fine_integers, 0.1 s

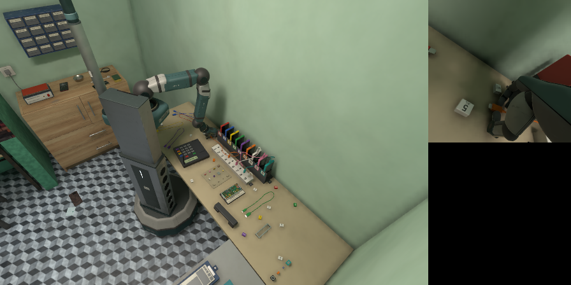R 347 -300 -5, 0 0 -100, 66 -75 1, 7, tips 17 27 106, 19 55 107, 6 43 74. Base. Camera -797 -754 1249, 64 24 -73, 37 -93 1
34742,-30017,-499,29337,11119,58,673,1741,2748,10594,1890,5512,10680,634,4329,7427,0,0,0

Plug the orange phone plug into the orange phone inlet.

34592,-29903,-802,29362,11140,7,0,1792,3695,10296,1995,4871,10337,634,4329,7226,0,2,2
